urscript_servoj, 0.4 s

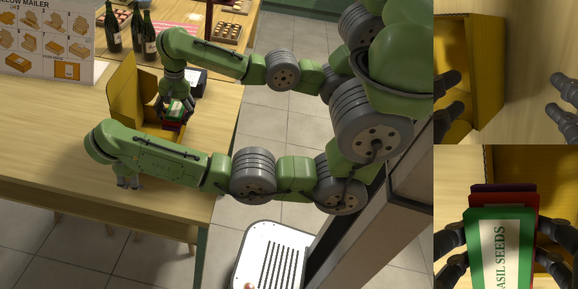R joints -19 7 82 18 50 -136 58, 547 -38 895, 0 -1 -100, 98 20 0, 52, tips 19 -35 146, 18 33 146, -18 33 146, -18 -35 147. L joints 12 -3 75 32 77 -129 -38, 564 175 864, 10 -49 -87, -16 85 -50, 90, tips 18 53 147, 18 -53 147, -18 -53 147, -18 53 147. Torso joints 643. Base. Camera 219 668 1538, 17 -69 -70, -94 -33 9
servoj([-0.3327, 0.1207, 1.4311, 0.3096, 0.8780, -2.3673, 1.0180]) # right
rq_move(149) # right
set_thumb([0.019, -0.035, 0.146]) # right
set_index([0.018, 0.033, 0.146]) # right
set_middle([-0.018, 0.033, 0.146]) # right
set_ring([-0.018, -0.035, 0.147]) # right
servoj([0.2146, -0.0498, 1.3073, 0.5614, 1.3402, -2.2448, -0.6635]) # left
rq_move(73) # left
set_thumb([0.018, 0.053, 0.147]) # left
set_index([0.018, -0.053, 0.147]) # left
set_middle([-0.018, -0.053, 0.147]) # left
set_ring([-0.018, 0.053, 0.147]) # left
set_torso([0.643])
set_base([0.000, 0.000, 0.0000])

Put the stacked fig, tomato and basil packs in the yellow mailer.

servoj([-0.3604, 0.4385, 1.1195, 0.2367, 0.8049, -2.2474, 0.9680]) # right
rq_move(180) # right
set_thumb([0.019, -0.023, 0.144]) # right
set_index([0.018, 0.017, 0.142]) # right
set_middle([-0.018, 0.018, 0.143]) # right
set_ring([-0.018, -0.018, 0.143]) # right
servoj([0.2149, -0.0559, 1.3128, 0.5641, 1.3422, -2.2466, -0.6619]) # left
set_index([0.018, -0.054, 0.147]) # left
set_middle([-0.018, -0.054, 0.147]) # left
